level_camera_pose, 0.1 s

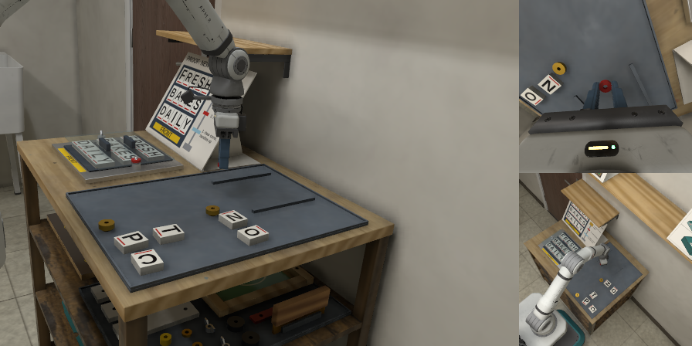R -53 345 992, 1 100 0, -14 0 99, 22. Base. Camera 434, 3 35 94, 100 -9 0
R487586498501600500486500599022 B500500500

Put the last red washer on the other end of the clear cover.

R473586509500600500486500599015
